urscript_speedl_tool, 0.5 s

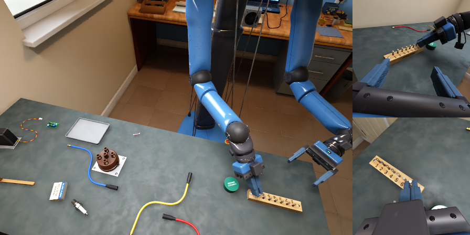R 306 664 242, 36 69 -63, -87 0 -50, 5. L 484 633 305, -81 34 -47, -50 0 86, 94. Base. Camera 708, 2 75 66, 100 -3 0

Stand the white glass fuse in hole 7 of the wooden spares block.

speedl(in_tool([-0.003, 0.001, 0.001, 0.00, 0.00, 0.00]), a=5) # right
rq_move(199) # right
speedl(in_tool([0.000, 0.000, 0.000, 0.00, 0.00, 0.00]), a=5) # left
rq_move(0) # left
set_base([0.000, 0.000, 0.000])
